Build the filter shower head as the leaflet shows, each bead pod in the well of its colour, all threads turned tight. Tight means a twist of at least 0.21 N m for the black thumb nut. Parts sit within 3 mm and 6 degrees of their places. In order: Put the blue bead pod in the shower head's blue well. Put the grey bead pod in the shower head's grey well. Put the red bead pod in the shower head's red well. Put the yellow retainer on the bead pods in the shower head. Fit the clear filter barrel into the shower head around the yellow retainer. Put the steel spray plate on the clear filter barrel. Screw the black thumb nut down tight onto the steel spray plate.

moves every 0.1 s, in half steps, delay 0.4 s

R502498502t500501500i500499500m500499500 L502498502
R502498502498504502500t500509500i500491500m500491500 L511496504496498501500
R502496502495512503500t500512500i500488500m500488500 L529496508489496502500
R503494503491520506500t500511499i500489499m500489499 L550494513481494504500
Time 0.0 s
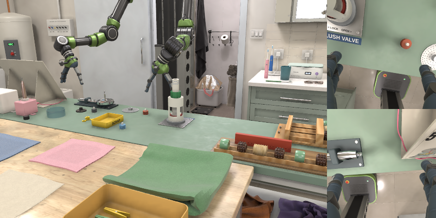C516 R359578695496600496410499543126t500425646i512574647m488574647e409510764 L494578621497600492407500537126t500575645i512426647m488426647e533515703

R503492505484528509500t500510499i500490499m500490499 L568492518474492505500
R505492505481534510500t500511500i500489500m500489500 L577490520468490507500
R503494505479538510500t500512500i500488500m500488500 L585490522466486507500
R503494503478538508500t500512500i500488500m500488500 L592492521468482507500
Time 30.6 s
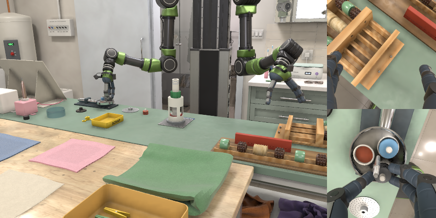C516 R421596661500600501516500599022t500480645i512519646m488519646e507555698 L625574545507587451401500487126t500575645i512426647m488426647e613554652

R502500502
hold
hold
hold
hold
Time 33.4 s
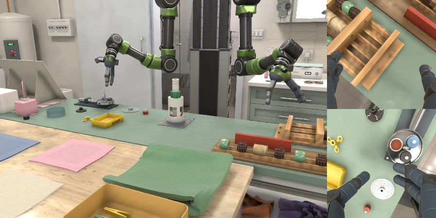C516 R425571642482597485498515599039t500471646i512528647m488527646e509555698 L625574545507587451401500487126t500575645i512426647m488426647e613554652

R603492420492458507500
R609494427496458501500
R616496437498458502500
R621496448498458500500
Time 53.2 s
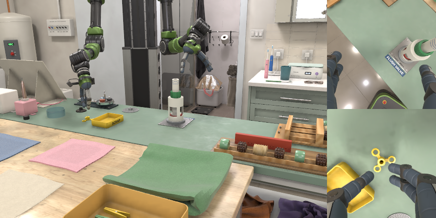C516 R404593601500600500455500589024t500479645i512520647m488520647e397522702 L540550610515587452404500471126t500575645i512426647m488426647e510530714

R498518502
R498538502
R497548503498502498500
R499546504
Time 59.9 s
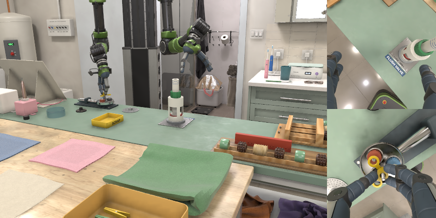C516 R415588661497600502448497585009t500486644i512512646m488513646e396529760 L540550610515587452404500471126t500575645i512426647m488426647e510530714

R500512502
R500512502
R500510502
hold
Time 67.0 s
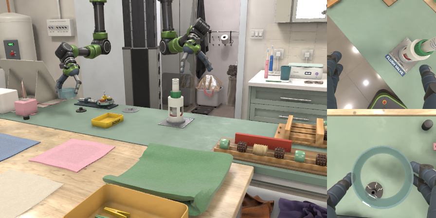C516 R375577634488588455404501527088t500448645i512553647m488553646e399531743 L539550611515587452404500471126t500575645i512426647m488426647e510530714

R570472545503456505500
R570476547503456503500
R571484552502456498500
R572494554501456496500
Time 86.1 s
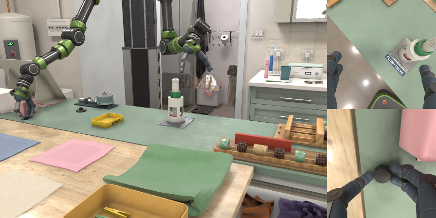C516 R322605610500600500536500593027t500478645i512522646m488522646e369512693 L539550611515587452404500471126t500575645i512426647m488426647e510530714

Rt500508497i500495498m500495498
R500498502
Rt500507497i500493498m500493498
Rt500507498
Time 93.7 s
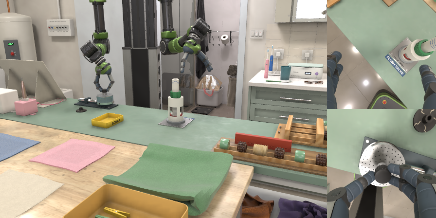C516 R415584661500600500401500515019t500482645i512518646m488518646e398530751 L540550610515587452404500471126t500575645i512426647m488426647e510530714

R500496500498600500500
R500496500496570501500t500506498i500496499m500497499
R500498502498508502500t500502500i500498500m500499500
R499498504500446500500t500499500i500501500m500501500
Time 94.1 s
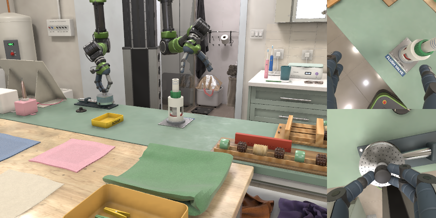C516 R415584661500600501427499569019t500482645i512518646m488517646e397529760 L540550610515587452404500471126t500575645i512426647m488426647e510530714

R499498504500398500500t500498500i500502500m500502500
R502498502500374498500t500497500i500503500m500503500
R502498502498366498500i500502500
R502498502500366498500t500501499i500497500m500498500
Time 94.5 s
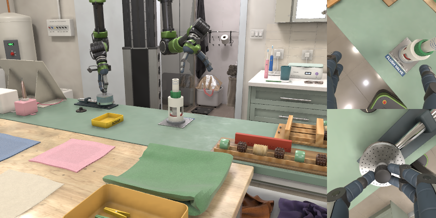C516 R415584661499600500452500588020t500481646i512519646m488518646e396528762 L539550611515587452404500471126t500575645i512426647m488426647e510530714

R500498502500372498500t500505499i500498500
R500498502500390498500t500503500i500498500
R500498502500460498500t500502500
R500500502502538500500t500505498i500497499m500495498
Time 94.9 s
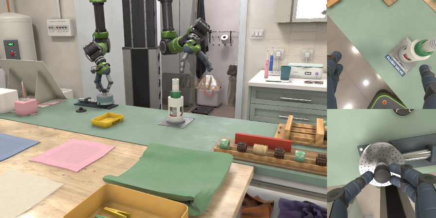C516 R415584661499600500405500532026t500478646i512521646m488520646e398530752 L540550610515587452404500471126t500575645i512426647m488426647e510530714

R499500504502598500500i500496499
R500498502500624502500t500502499i500499500m500497499
R500498502498632500500t500504499i500498500m500495499
R500498502498634500500t500505499m500494499
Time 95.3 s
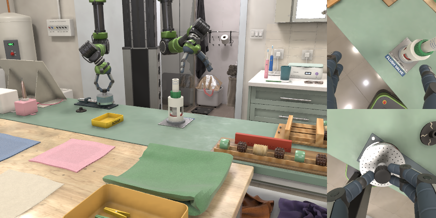C516 R415584661500600500401500483022t500480646i512519646m488519647e398530746 L540550610515587452404500471126t500575645i512426647m488426647e510530714

R498498502498628500500t500506498i500496499m500494498
R500498500498610500500t500505499i500497499m500496499
R500498500496540499500t500502500i500499500m500499500
R500498502498462500500t500499500i500501500m500501500
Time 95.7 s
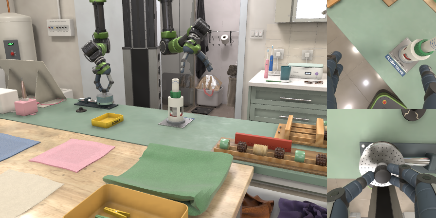C516 R415584661499600501415499553020t500481645i512518646m488519646e398529758 L540550611515587452404500471126t500575645i512426647m488426647e510530714

R500498502498404502500t500497500i500503500m500503500
R502498502498376500500i500503500
R502498502498368500500m500503500
R502498502500366498500t500503500i500498500m500497500
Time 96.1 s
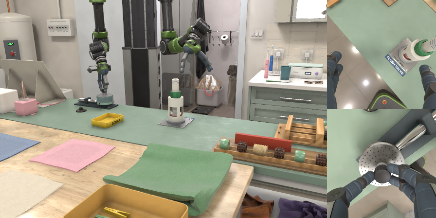C516 R415584661500600501450500587020t500480645i512518646m488518647e396528761 L540550611515587452404500471126t500575645i512426647m488426647e510530714

R500498502500372498500t500503499m500497499
R500498502500390498500t500503500m500497500
R500498502500460500500t500502499
R500498502502538500500t500505498i500495498m500496499
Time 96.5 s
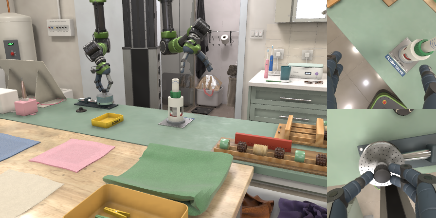C516 R415584661499600500405499532026t500478645i512520647m488521647e398530752 L540550610515587452404500471126t500575645i512426647m488426647e510530714

R500500502502598500500t500507497i500494498m500494498
R498498502500624500500t500505498i500496498m500495498
R498498502500632500500t500506498i500496499m500495498
R498498502498634500500m500494498
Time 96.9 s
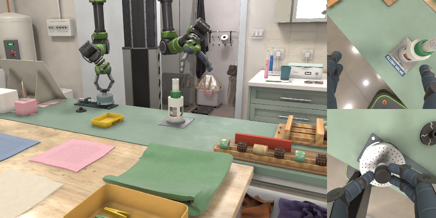C516 R415584661500600499401500483021t500480645i512519647m488519647e398530746 L539550610515587452404500471126t500575645i512426647m488426647e510530714

R500498502498630500500t500508498i500495499
R500498502496610499500t500506499i500496499m500496499
R502498502496540499500t500502500i500499500m500499500
R501498504498462500500t500499500i500501500m500501500
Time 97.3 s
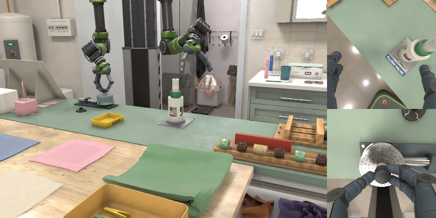C516 R415584661499600501415499553019t500481644i512517646m488518646e398529757 L540550611515587452404500471126t500575645i512426647m488426647e510530714

R501498504500404500500t500498500i500502500m500502500
R502498502500376500500
R502498500498368500500m500502500
R500498500498366498500t500499500m500501500
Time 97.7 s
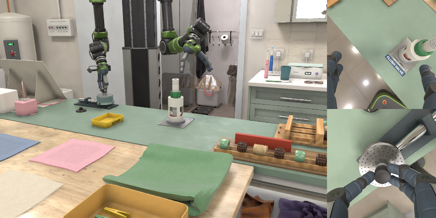C516 R415584661500600500450500587020t500480645i512518646m488518646e396528762 L539550611515587452404500471126t500575645i512426647m488426647e510530714

R500498502498372498500t500503499i500497499m500497499
R500498502500390498500t500507498i500494499m500494499
R500498502500460500500t500509497i500493498m500492498
R500498500502538500500
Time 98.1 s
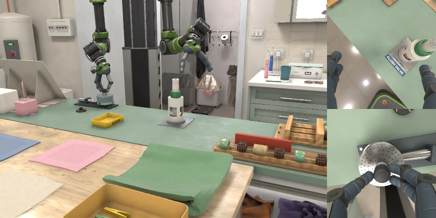C516 R415584661499600500405499532024t500479645i512520646m488520646e398530752 L540550610515587452404500471126t500575645i512426647m488426647e510530714

R500498502502598500500t500508498i500494498m500493498
R500498502500624500500
R498498502498632500500
R498498500498634500500
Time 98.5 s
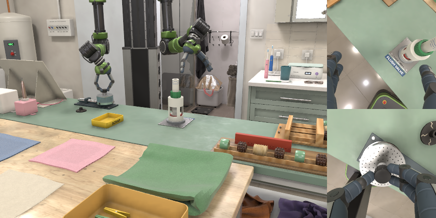C516 R415584661500600500402500483020t500481644i512517646m488518646e398530746 L539550610515587452404500471126t500575645i512426647m488426647e510530714

R498498500498628500500
R500498500498608502500t500506498i500496499m500496499
R500498502496540501500t500502500i500499500m500499500
R500498502498462500500t500499500i500501500m500501500
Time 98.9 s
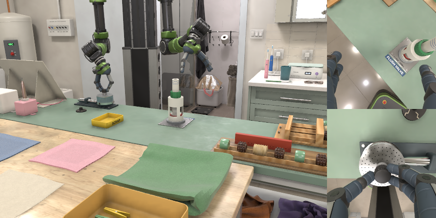C516 R415584661500600501415499553019t500481645i512517646m488517646e398529758 L540550611515587452404500471126t500575645i512426647m488426647e510530714

R500498502498404500500t500498500i500502500m500502500
R502498502500376500500t500498500i500502500m500503500
R502498502498368500500
R502498502500366498500m500501500
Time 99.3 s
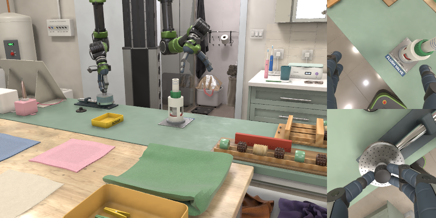C516 R415584661500600500450499587020t500481645i512518646m488518646e396528761 L539550611515587452404500471126t500575645i512426647m488426647e510530714

R500498502500372498500t500503499i500497499m500497499
R500498502500384498500t500507498i500494499m500494499
R500498502500422498500t500502500i500498500m500498500
R500498502502460498500
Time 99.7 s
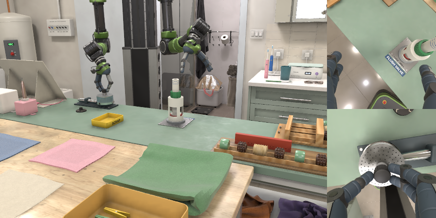C516 R415584661499600500405499532025t500478645i512520646m488521646e398530752 L540550610515587452404500471126t500575645i512426647m488426647e510530714

R500498502502488500500t500504499i500497499m500498499
Rt500508497i500494498m500495498
hold
R500498502500506500500t500508497i500493498m500494498
